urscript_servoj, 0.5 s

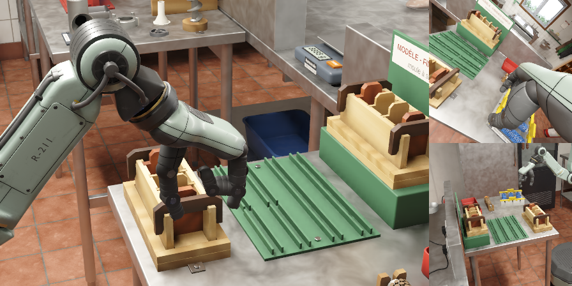R joints 4 2 136 2 -101 -2, 512 -7 189, 0 0 -100, 100 -3 0, 39, tips 20 16 148, 20 96 150, 8 52 89, -13 48 80. Torso joints 765. Base. Camera 237 -780 694, 31 84 -45, 94 -35 0
servoj([0.0737, 0.0382, 2.3788, 0.0268, -1.7675, -0.0315])
rq_move(169)
set_thumb([0.020, 0.016, 0.148])
set_index([0.020, 0.096, 0.150])
set_middle([0.008, 0.052, 0.089])
set_ring([-0.013, 0.048, 0.080])
set_torso([0.765])
set_base([0.000, 0.000, 0.0000])

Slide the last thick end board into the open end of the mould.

halt
